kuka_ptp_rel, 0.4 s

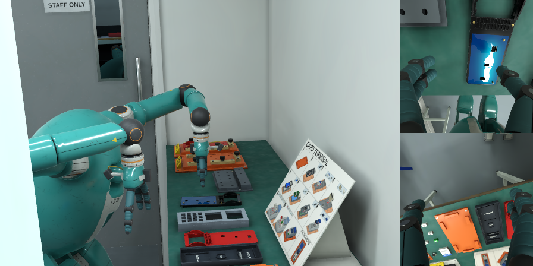R joints 121 120 -79 134 113 -93 -49, 326 -368 171, 0 1 -100, 0 100 1, 126, tips 0 -75 146, 12 74 147, -12 74 147. L joints 112 77 -78 128 -82 84 -4, 410 189 82, 0 0 -100, 18 -98 0, 95, tips 0 57 146, 12 -55 147, -12 -55 147. Torso joints 385. Base. Camera 726 -1563 720, -17 95 -25, 98 17 -4

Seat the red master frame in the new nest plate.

R: PTP_REL {A1 0.02, A2 -0.04, A3 0.03, A4 0.02, A5 0.01, A6 -0.02, A7 0.07}
L: PTP_REL {A1 2.72, A2 -17.53, A3 0.42, A4 -10.82, A5 -0.68, A6 2.04, A7 7.98}
L: GRIP(94.8)
